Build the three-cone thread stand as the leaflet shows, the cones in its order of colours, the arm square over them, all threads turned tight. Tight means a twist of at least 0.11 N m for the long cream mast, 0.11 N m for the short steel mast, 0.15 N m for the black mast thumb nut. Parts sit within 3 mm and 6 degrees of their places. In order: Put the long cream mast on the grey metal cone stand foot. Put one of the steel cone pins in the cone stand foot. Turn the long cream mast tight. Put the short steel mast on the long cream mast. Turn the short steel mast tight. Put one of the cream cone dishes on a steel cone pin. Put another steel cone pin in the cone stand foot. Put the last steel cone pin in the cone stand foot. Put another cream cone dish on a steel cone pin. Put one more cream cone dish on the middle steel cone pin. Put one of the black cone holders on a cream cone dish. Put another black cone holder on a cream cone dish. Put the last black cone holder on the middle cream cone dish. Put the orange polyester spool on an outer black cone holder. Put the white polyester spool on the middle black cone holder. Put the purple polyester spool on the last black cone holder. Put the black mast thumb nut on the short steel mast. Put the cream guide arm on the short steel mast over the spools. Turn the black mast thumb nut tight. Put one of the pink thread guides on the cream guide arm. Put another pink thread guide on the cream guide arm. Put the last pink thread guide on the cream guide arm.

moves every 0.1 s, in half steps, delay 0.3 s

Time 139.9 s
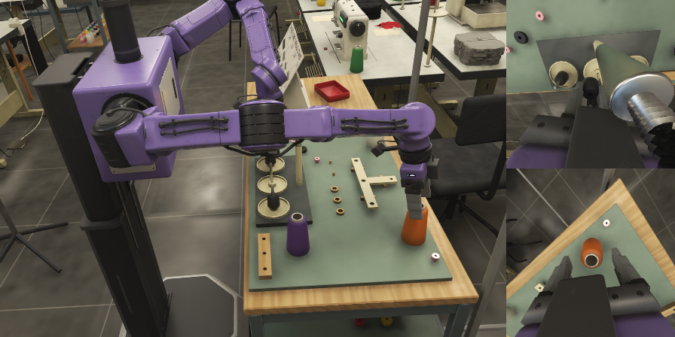C534 R587672444518598490451500413076e499597424 L501660504500600500476500403029e485574581

R498530501500500500488 L497514495
R498516501 L500514500
R500508500500500500460 L500514500
R500502500500500500460 L500514500
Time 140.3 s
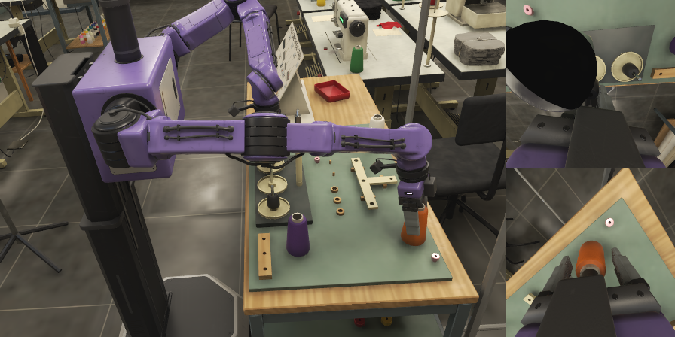C534 R586680444518598490451500413072e499602426 L500662502500600500476500403029e487575579

R500500500500500500490 L500514500
R500500500500500500490 L500510500
R500500500500500500490
hold
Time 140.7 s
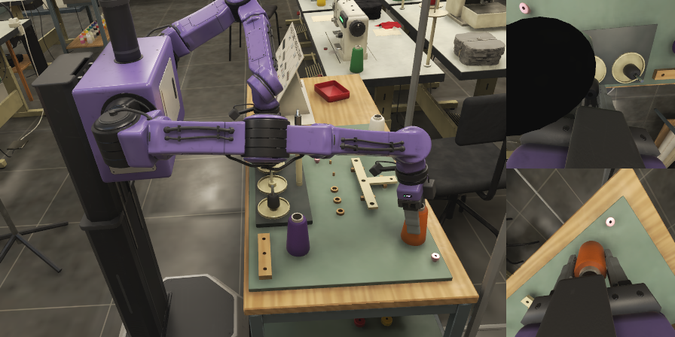C534 R586680444518598490451500413050e499603426 L500665502500600500476500403029e487576578

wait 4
L500520500
L500544500
L500566500
L501570502
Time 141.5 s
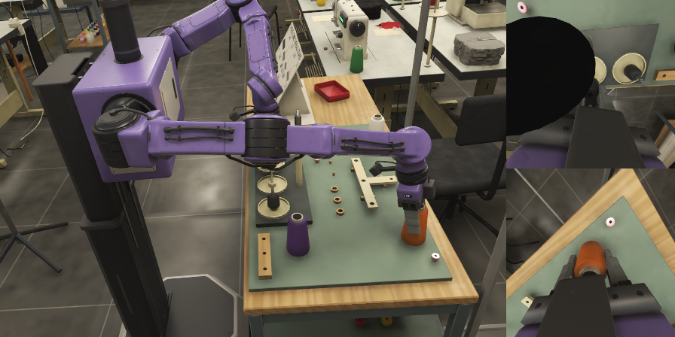C534 R586680444518598490451500413050e499603426 L500666502500600500476500403029e488577578

L500558500
R500498500 L498540501
R500478500 L498522501
R492454503500496500500 L500510500500500500516
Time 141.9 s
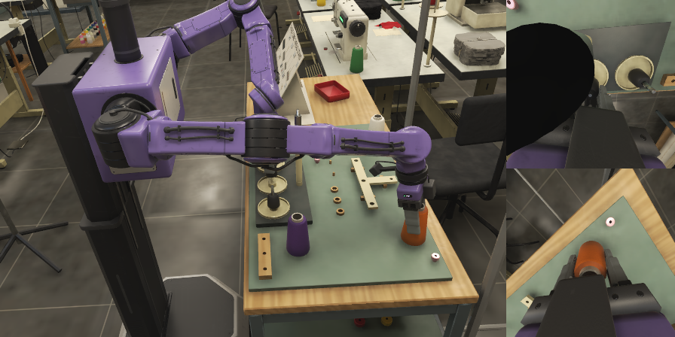C534 R586680444518598490451500413050e499603426 L500676502500600500476500403029e490583575

R465434517500490500500
R431430531500482500500
R400440542500478500500
R385452548501478502500 L498496501
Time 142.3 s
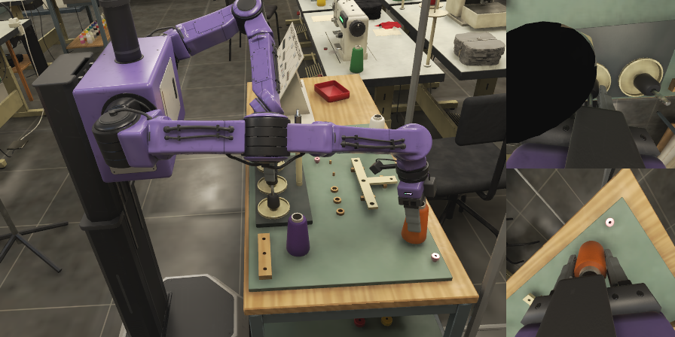C534 R586676444518598490452500412050e499598423 L500680502500600500476500403029e491584575

R378460553501480502500 L498478501
R378462553499480503500 L499452503499500498504
R378462553499480503500 L505422514498496497500
R377462554499478503500 L507408531498492494505
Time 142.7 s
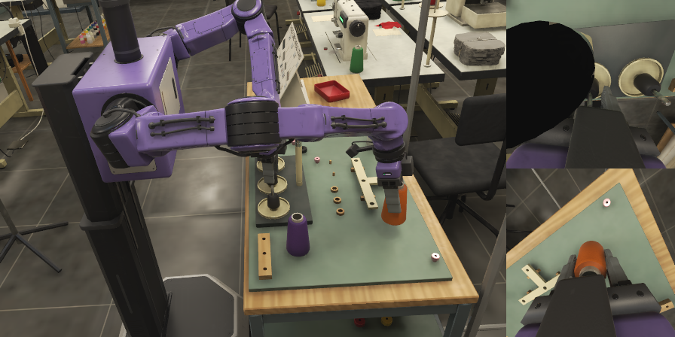C534 R569666452520598493464500407050e492583409 L500680502500600500476500403045e491584575

R377462554500478500500 L516428569499486491500
R377462554500478500500 L522460602499484491504
R379462554498480501500 L532486624499484491500
R382464558499480503500 L540496628499484491506
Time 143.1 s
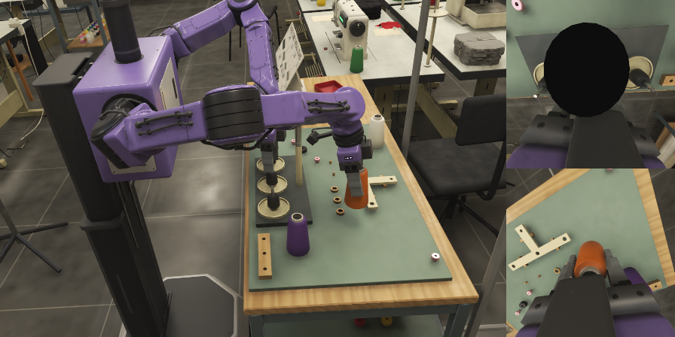C534 R548659461520598495476500403050e485575403 L501667505503600499478500402054e486576583

R383466564499478503500 L554498623499484488500
R389470572501478502500 L567498614501482487505e445514575
R398476585501476502500 L585496602501480487500
R411484600501476502500 L602496588502480489505
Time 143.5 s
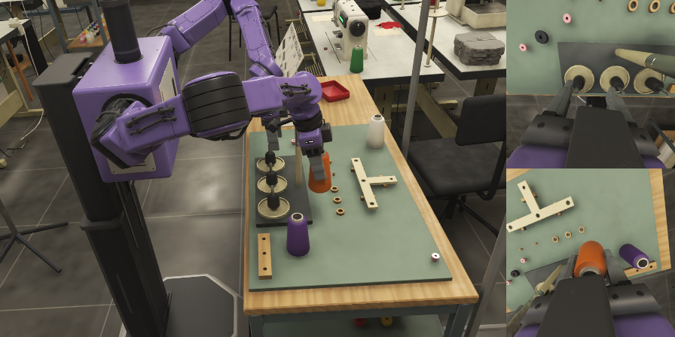C534 R524652472521598498490500400050e481569401 L508663529510600498489499401064e475575602

R429492615498474501500 L618498569502480489500
R444500626500476500500 L626498552502482489500
R460508632501476502500 L632498535501484487500
R474512635503478501500 L636496525503484486500
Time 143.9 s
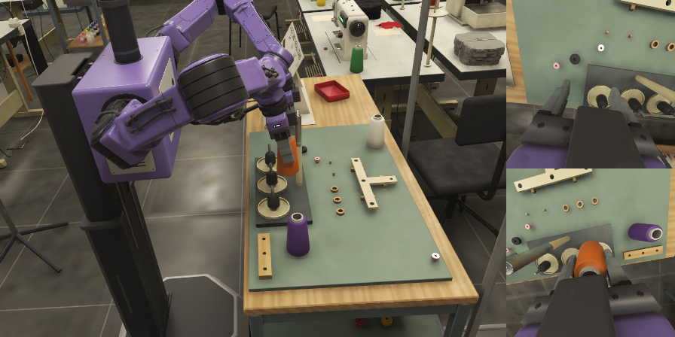C534 R509648486521598501503500400050e483565411 L522662544516599499500499400074e470578608

R484516635501478502500 L636496518504484488500
R489516632503480501500 L637496515502484489503
R491514613503482501500 L637496515502484489500
R493512585503486501500 L638496516501486487500
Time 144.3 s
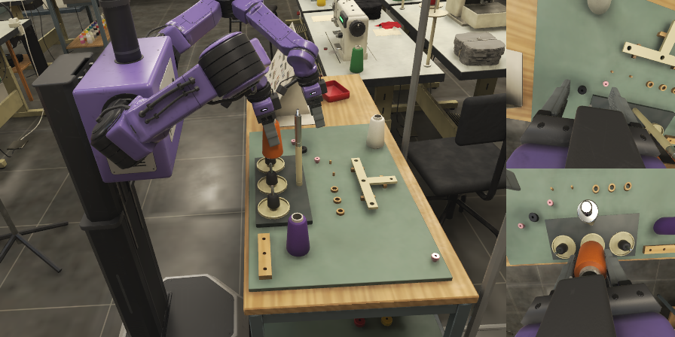C534 R502650509521598503517499401050e489566432 L545662550522597502510500401074e477580602

R495506549 L635494516503486486500
L630494515504486488500
L608496508503488491500
L581498505502490492500
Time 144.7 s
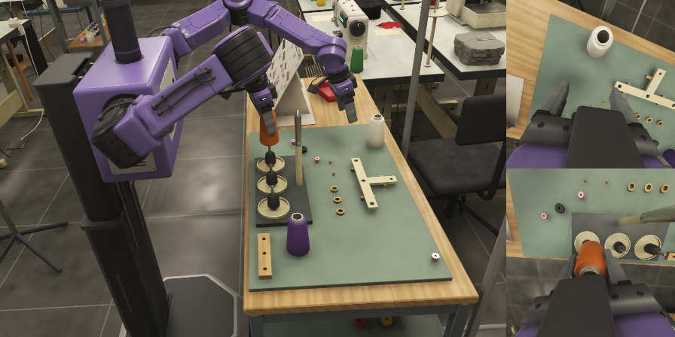C534 R501652527520598505526500404050e491569446 L569661554528596505520500402077e486585590

L546500503
hold
hold
hold
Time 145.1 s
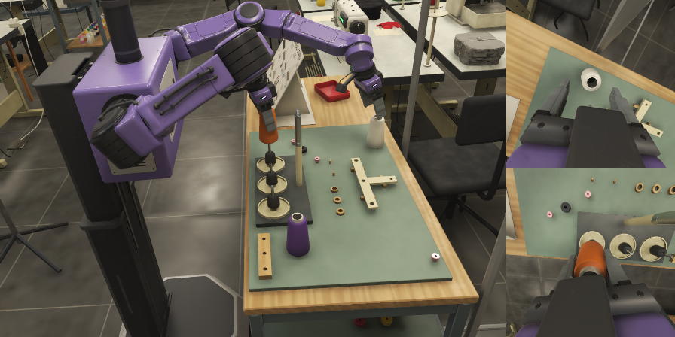C534 R501653528519598506527500404050e491569447 L587661556532594509527500404077e492592577

hold
L502500499
hold
R500510500 L500508500
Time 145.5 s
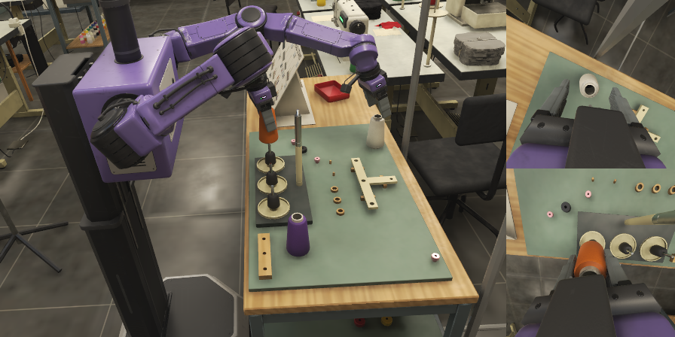C534 R500652529520598506527500404050e491569447 L589661556533594509527500404077e492593577

R500528500 L499524498
R500550500 L499548498
R500564500 L499568498
R500574500 L500574500
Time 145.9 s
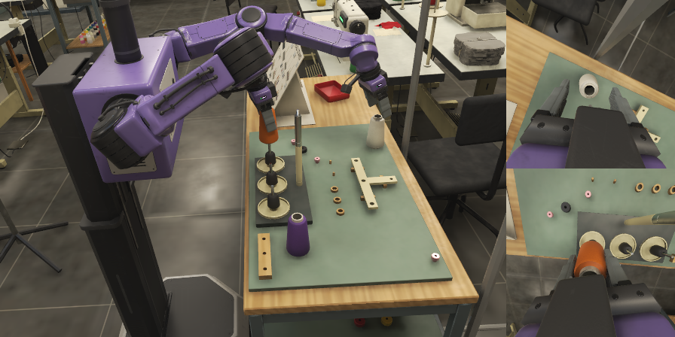C534 R501654528520598506527500404050e491570447 L589662556533594509527500404077e492593577

R500576500 L500570500
R499568498 L500556500
R499552498 L500538500
R499536498 L499522498500500500488
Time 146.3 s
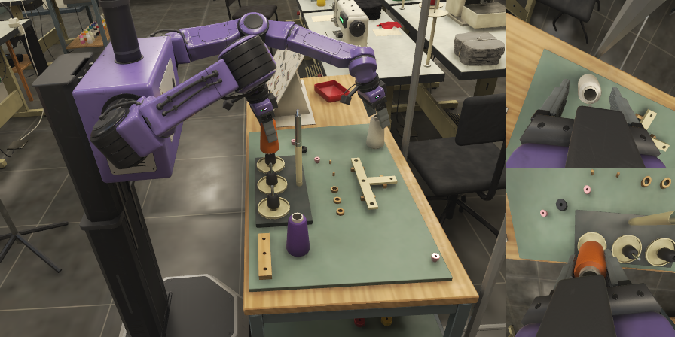C534 R501667529519598505527500404050e494577450 L589674556533594509527500404077e493600575

R500524500 L499510498
R500514500 L499504498
hold
hold
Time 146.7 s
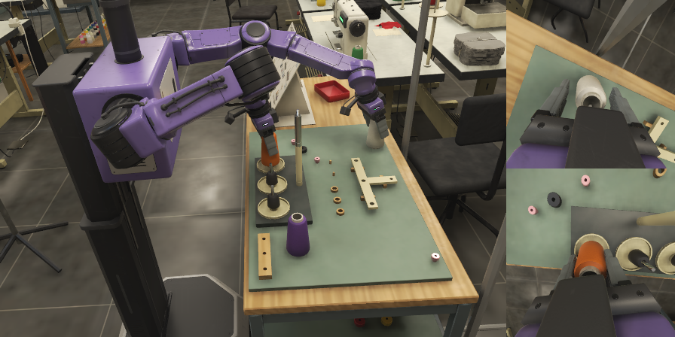C534 R501675528519598506527500404050e495581452 L589680556533594509527500404065e494603574

R498500501 L500500500502500499460
L500500500502500499460
L500500500500500500490
L500500500500500500490
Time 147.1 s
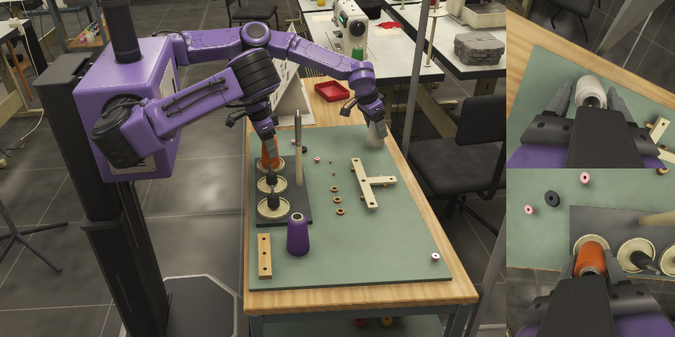C534 R501676528520598506527500404050e495581452 L589680556533594509527500404051e494604574

L500500500500500500490
hold
hold
hold
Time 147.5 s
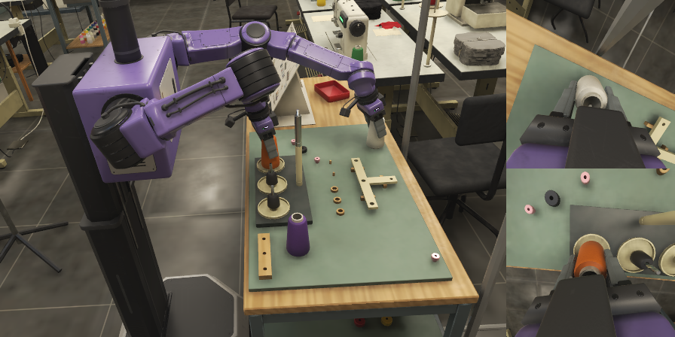C534 R501676529520598506527500404050e495581452 L589680556533594509527500404050e494603574

hold
R500500500498500501515
hold
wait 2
L500488500
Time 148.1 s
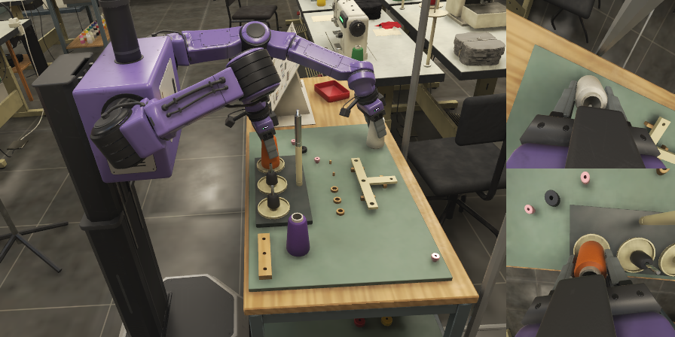C534 R501676529519598505527500404065e495581453 L589680556533594509527500404050e494603574

L497468499500502500500
R499490498 L483444497500506500500
R499470498 L455426492500510500500
R499438498 L423422487500514500500
R500406500 L400428482500514500500
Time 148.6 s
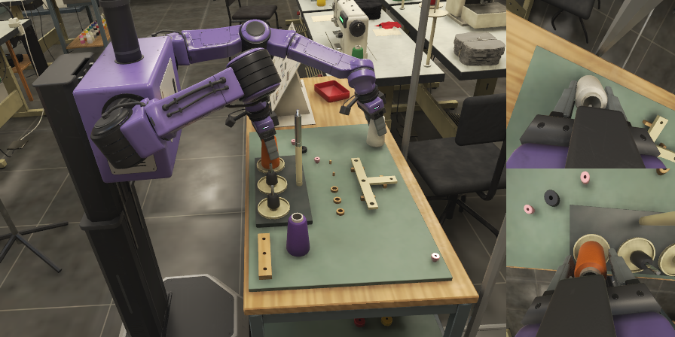C534 R501676529519598505527500404065e495581452 L588676556533594509526500403050e493600576

R498394487500502500503 L386438479499514503500
R495402462498506504500 L383444479499514503500
R494434429497508507500 L382446477499516503500
R494470400498510508500 L384448473501516502500
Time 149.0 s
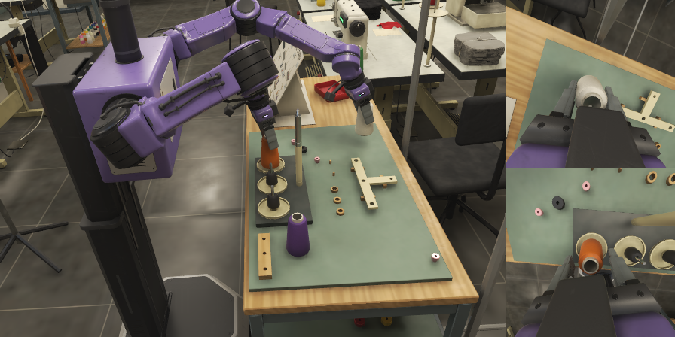C534 R501662528519598505527500404069e493574448 L573663553535594506518500402050e486585591

R493500381498510508503 L384448466501516502500
R493512371498510508500e485490387 L387452459501516502500
R498516367497510509500 L387458449498516501500
R502516370497510509500 L390466440498516501500
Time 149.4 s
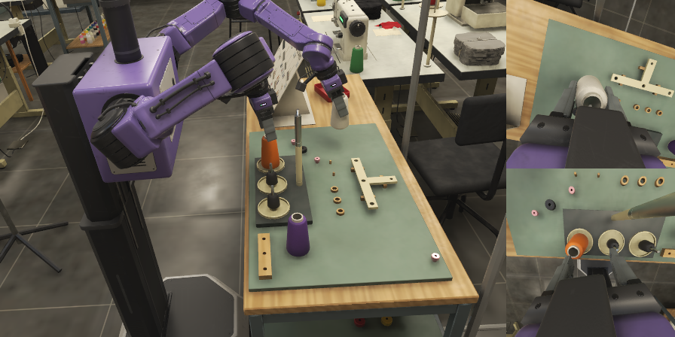C534 R500653513516599504522500402071e491569433 L552653548535594503508500400050e475576601

R508518371497512509504 L393472430499516503500
R513518372497512507500 L401478420501516502500
R521516371497512507500 L406484410501516502500
R526516373498510508500 L411490403500516500500
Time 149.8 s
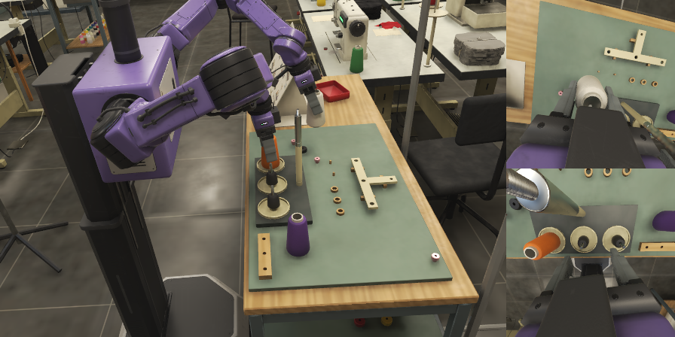C534 R500656490511599502516500401075e487568412 L533647538535594499498500400050e469570605

R533516375498510508500 L415494398498516501500e529484451
R537518377498510508500 L419498398498516501500
R541516379496510508500 L422504398499516503500
R543516380496510508500 L424516401500516500500
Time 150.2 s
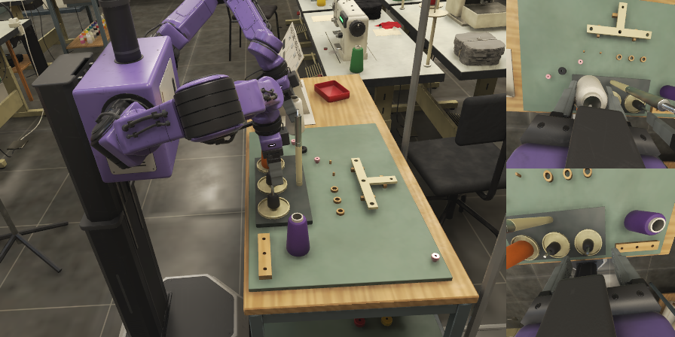C534 R504658468506600502509501400075e477572393 L517644522535594497489500401050e471565599

R541514394497508507500 L437528420500516500500
R531512415499508506500 L459542448498514501500
R521508446 L482538474
R512504475 L494526495498504501500
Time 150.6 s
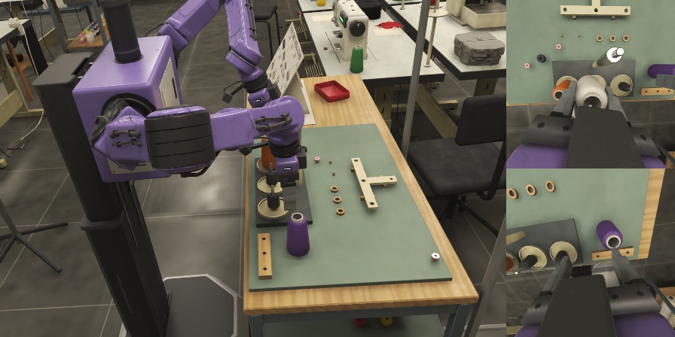C534 R512661448502600501504501400075e467576382 L504647505534594494479501402050e477563586

R504502492
hold
L499498498
hold
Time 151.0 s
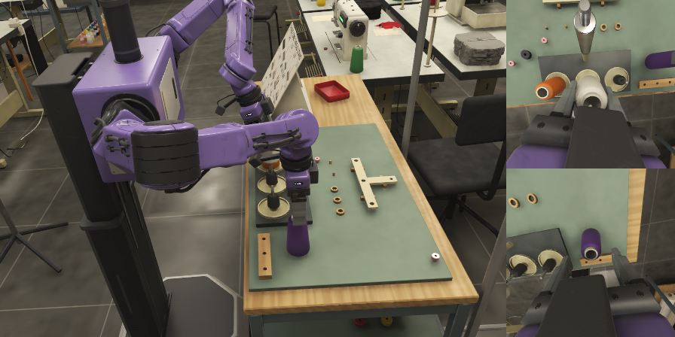C534 R515662441500600500502500400075e465578379 L502652502533594491475500403050e480565583

hold
hold
hold
hold
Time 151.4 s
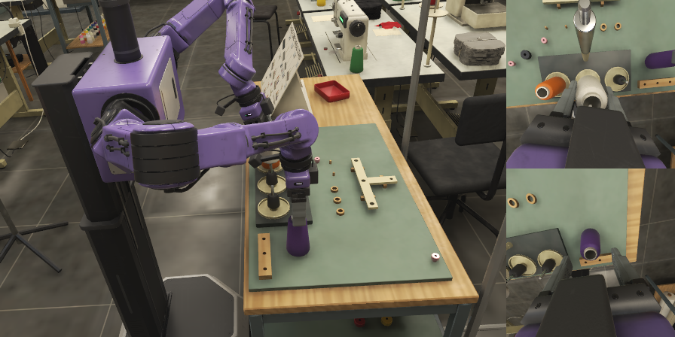C534 R514662440500600500502500400075e465578379 L502652502533594492475500403050e480565582

hold
R498516501 L498518501
R498536501 L498538501
R498560501 L498560501
R500572500 L500570500
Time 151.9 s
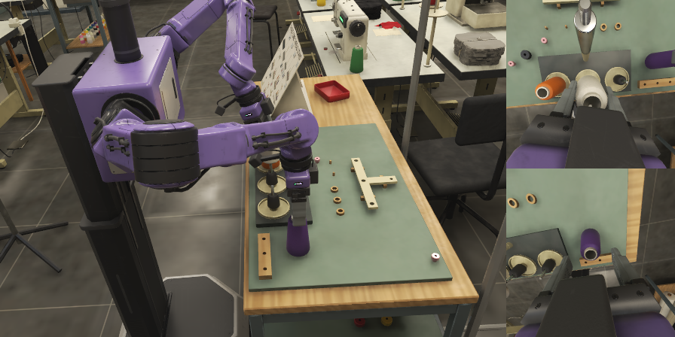C534 R514662440500600500502500400075e465578379 L502652502533594492475500403050e480565582

R500572500 L500576500
R500564500 L500576500
R498548501 L498562501
R498532501500500500489 L498544501
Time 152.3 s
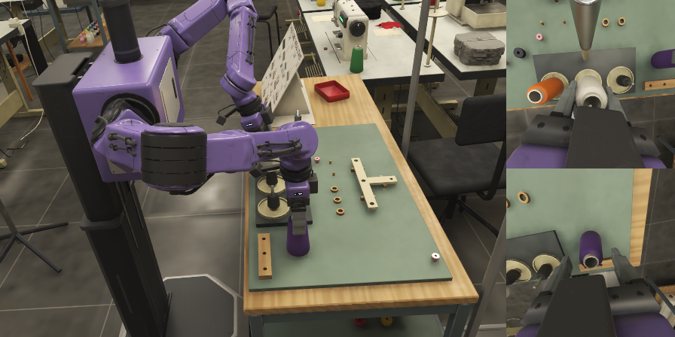C534 R514674441500600500501500400075e469582381 L502664502533594492475500403050e484570579

R500516500 L498528501
L498520501
hold
L500504500
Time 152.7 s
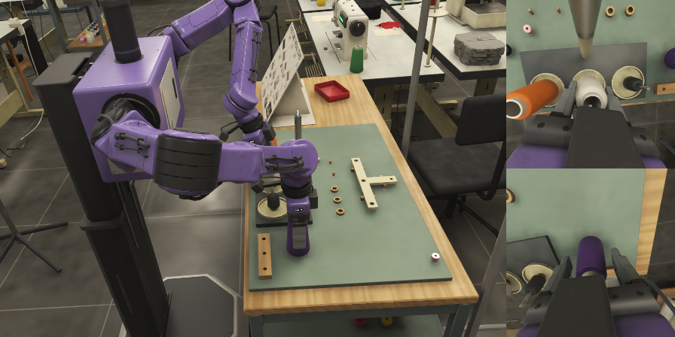C534 R514681441500600500501500400064e472584382 L501673502533594492476500403050e488575576

hold
R498500501500500500460
R500500500500500500460
R500500500500500500460
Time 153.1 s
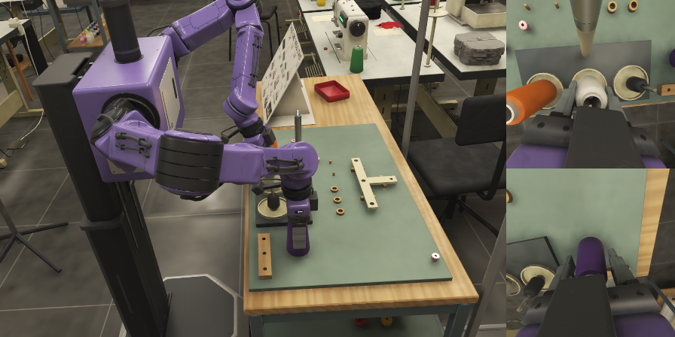C534 R514681441500600500501500400064e472584382 L501675502533594492475500403050e488576575

R500500500500500500490
R500500500500500500490
R500500500500500500490
hold
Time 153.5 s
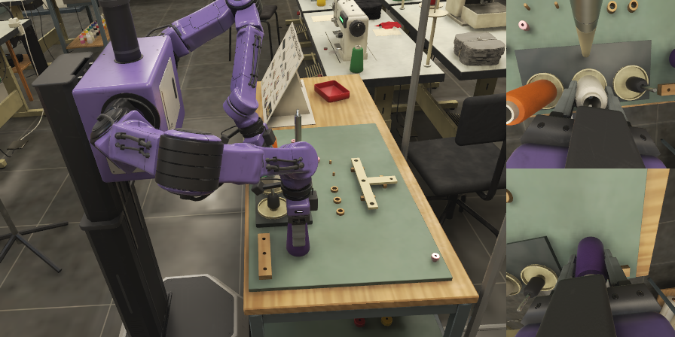C534 R514681441500600500501500400049e472584382 L501675502533594491475500403050e488576575

hold
hold
hold
L500500500500500500516
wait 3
L500488500
L500466500
R500488500 L500432500
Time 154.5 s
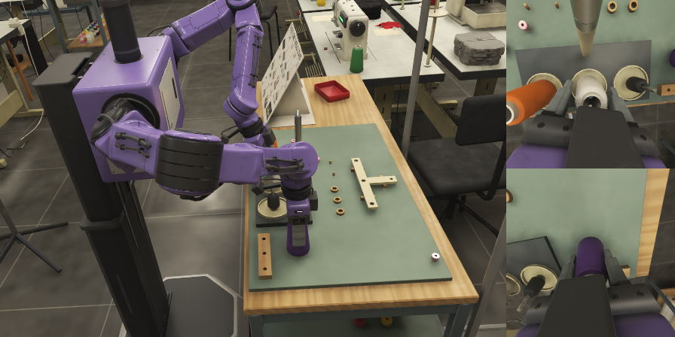C534 R514681441500600500501500400049e472584382 L501675502533594491475500403066e488576575

R498470501500498500500 L500400500e467454533
R495442513500494500500 L501390504501492502496
R488416532500490500500 L503402515502476506500
R480402552500486500500 L513432533502462510497
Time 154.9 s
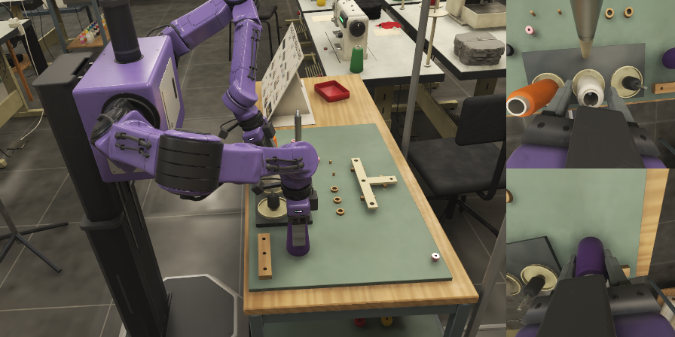C534 R514680441500600500502500400049e471583382 L502665502533594491475500403066e485570579

R473404570500484500500 L525460553501456512500
R469410582500482500500 L535486568501456512497
R468416590500482500500 L538504576499456513500
R463432598500482500500 L538518576499456513496
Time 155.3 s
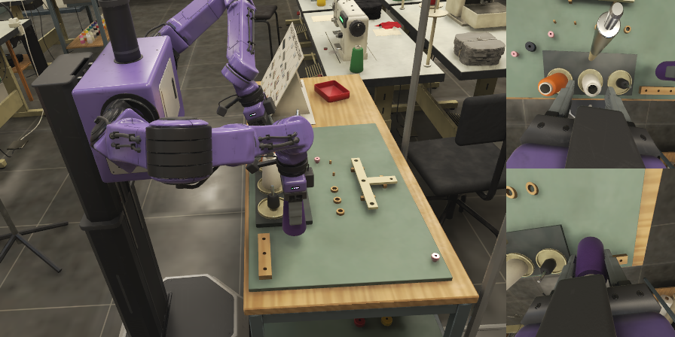C534 R511664448500600500509500400049e469577383 L503651506530595498494500400059e479565584

R460460603501480502500 L533530572499454513500
R462488597501482502500 L534540567498454511497
R469510578501486502500 L532550563498456511500
R481516550501492502500 L532556560495456511497
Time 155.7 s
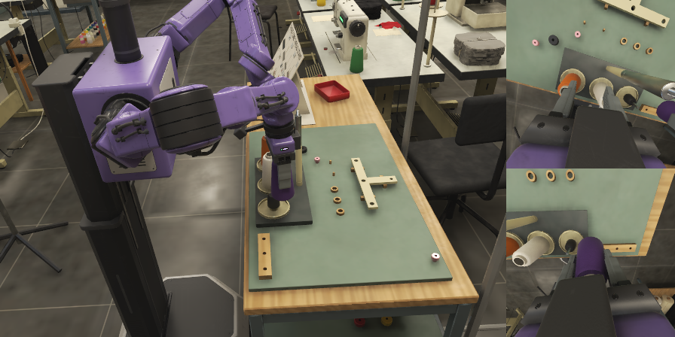C534 R505651465501600499520499402049e474569392 L510653520522597504521500402052e477568592

R491512526 L529560560495456511500
L528560558494456509500
L528562558494456509500
L530560557494456509500
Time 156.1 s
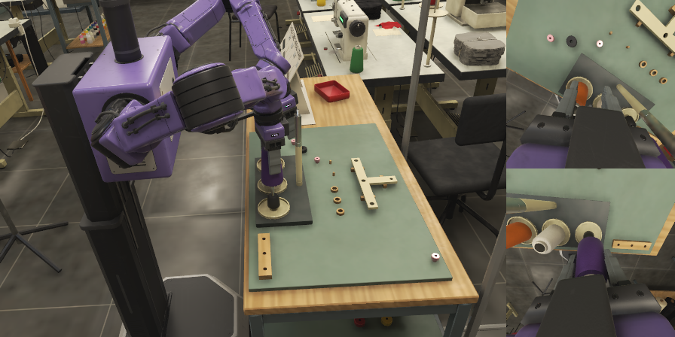C534 R501653476500600499527500404049e480568401 L516663531513599507547500412046e477574597

L530562557494456509500
L531560559491456508500
L530560557490456507500
L528554551492460506500
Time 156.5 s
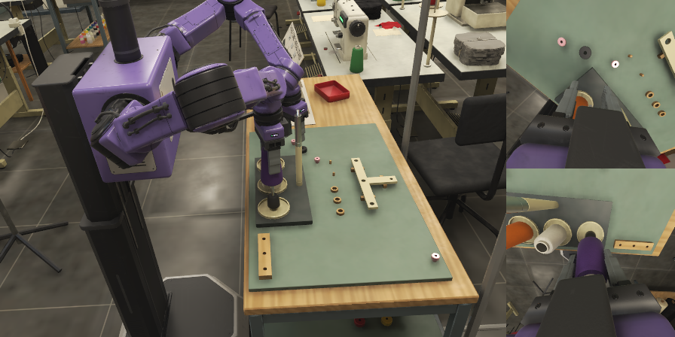C534 R501653476500600500527500404049e480568401 L521674541505600506570500428046e478582602

L522542538493468505500
L515528526497480502500
hold
hold
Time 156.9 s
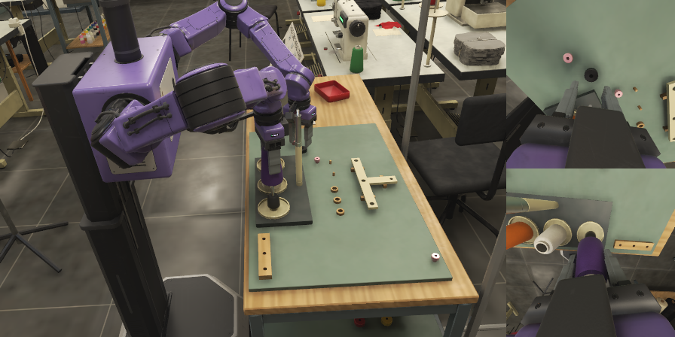C534 R501653476500600500527500404049e480568401 L526684551500600501585501448046e477589605

hold
hold
hold
R500518500 L500514500
R500538500499500503500 L500528500
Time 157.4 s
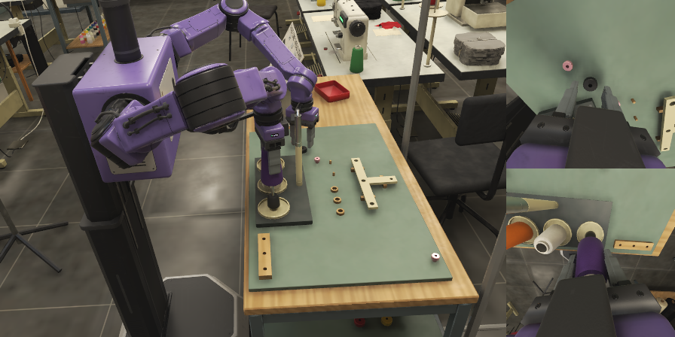C534 R501653476500600500527500404049e480568401 L527685552500600500587500451046e477590606

R500560500 L500536500
R500570500 L500530500500500500493
R500576500 L500518500
R497572499 L497508499499500498461
R497558499
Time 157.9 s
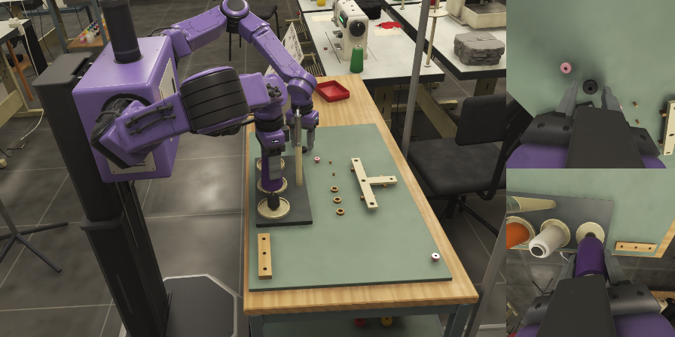C534 R501661476498600499527500404049e484571403 L527690552500600500587501451046e478593605

R500542500
R500528500 L500502500
R500520500
hold
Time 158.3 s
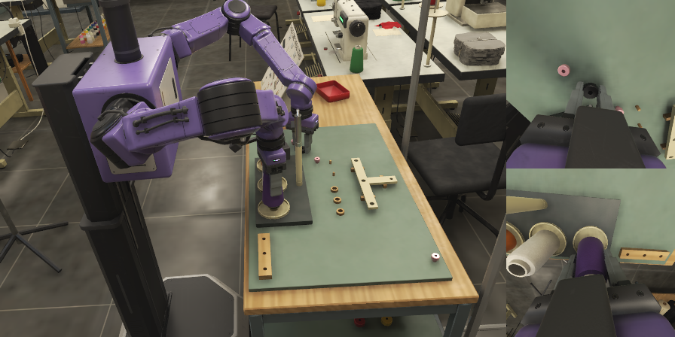C534 R501673476498600500527500404049e487576405 L527691552500600500587500451028e478593605

R500504500
hold
hold
R500500500500500500517
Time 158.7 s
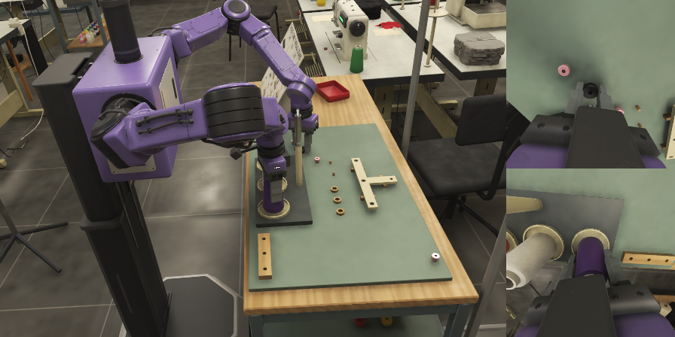C534 R501676476498600500527500404049e488578406 L527692552500600500587500451028e478593605

hold
hold
hold
R500488500
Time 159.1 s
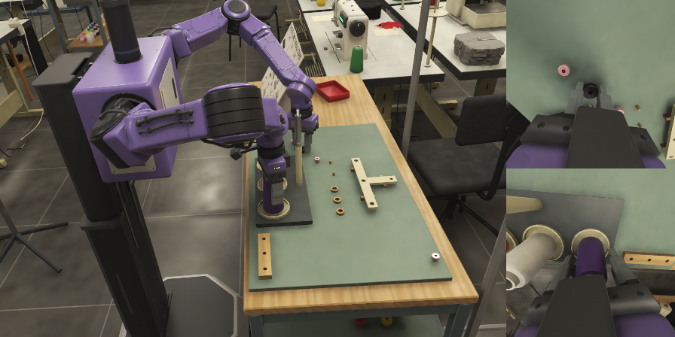C534 R501676476498600500527500404066e488578406 L527692552500600500587500451028e478593605

R500466500
R500434500
R501404502
R503398501498506504497
R504416499498520511500
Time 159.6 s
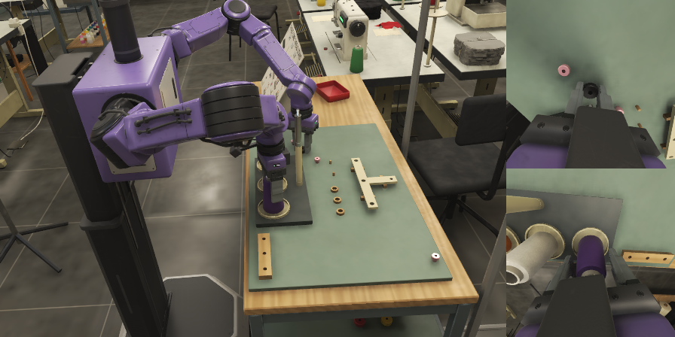C534 R501671476499600500527500404066e486575404 L527692552500600500587500451028e478593605

R512446499497532517500
R522474500496540519500
R532496500498540518495
R540512499499542520500
